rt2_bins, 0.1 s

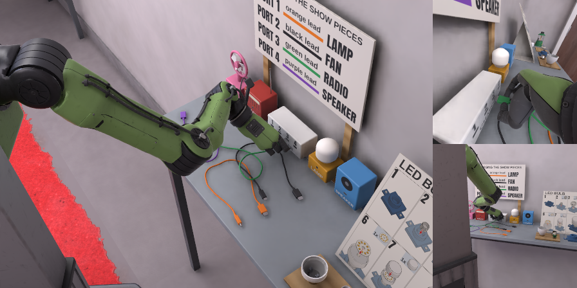R 303 -625 26, 21 -41 -89, -83 -55 6, 5, tips 18 32 106, 19 59 109, 6 45 62, -10 44 55. Base. Camera -675 -532 1127, 67 6 -74, -1 -100 -8

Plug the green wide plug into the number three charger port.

0 129 127 128 128 128 128 255 128 128 128 128 128 128 128 128 128 128 128 128 128 128 128
